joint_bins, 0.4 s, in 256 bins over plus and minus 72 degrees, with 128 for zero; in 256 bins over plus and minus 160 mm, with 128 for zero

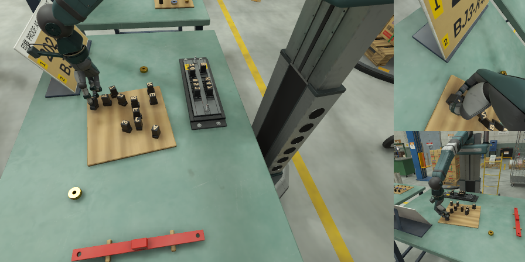R joints 4 101 25 62 101, 686 -9 42, 4 59 -81, -28 -77 -58, 8, tips 15 30 123, 16 62 124, 6 44 67. Torso joints 930. Base. Camera 508 550 555, -18 -57 -80, -97 25 4

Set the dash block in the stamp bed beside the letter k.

128 115 147 122 128 0 128 128 128 128 128 128 128 128 126 128 128 128 128
